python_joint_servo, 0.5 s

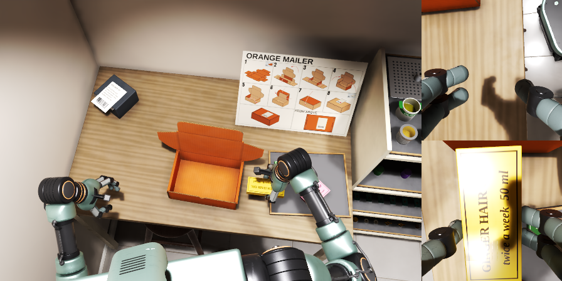R joints -9 41 116 49 -94 35, 388 -342 133, 7 16 -98, 95 -30 2, 47, tips 0 -32 145, 12 32 147, -12 32 146. L joints 2 3 119 28 -111 -13, 428 156 179, 13 -39 -91, -88 37 -29, 43, tips 0 31 145, 12 -29 147, -12 -30 146. Torso joints 821. Base. Camera 4 -87 1398, 42 -7 -91, -18 -98 0
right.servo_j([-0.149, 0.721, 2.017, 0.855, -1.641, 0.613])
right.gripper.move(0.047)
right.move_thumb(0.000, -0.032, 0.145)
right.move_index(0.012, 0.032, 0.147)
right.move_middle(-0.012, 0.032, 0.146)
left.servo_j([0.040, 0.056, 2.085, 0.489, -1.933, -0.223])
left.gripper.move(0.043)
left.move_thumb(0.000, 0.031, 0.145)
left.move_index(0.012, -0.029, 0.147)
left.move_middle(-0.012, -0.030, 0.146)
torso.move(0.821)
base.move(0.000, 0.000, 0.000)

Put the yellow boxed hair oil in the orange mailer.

right.servo_j([0.083, 0.104, 1.888, 0.284, -1.897, 0.439])
right.gripper.move(0.032)
right.move_thumb(0.000, -0.017, 0.141)
right.move_index(0.012, 0.019, 0.144)
right.move_middle(-0.012, 0.020, 0.144)
left.servo_j([0.038, 0.056, 2.089, 0.489, -1.933, -0.222])
left.gripper.move(0.044)
left.move_index(0.012, -0.030, 0.147)
left.move_middle(-0.012, -0.030, 0.147)
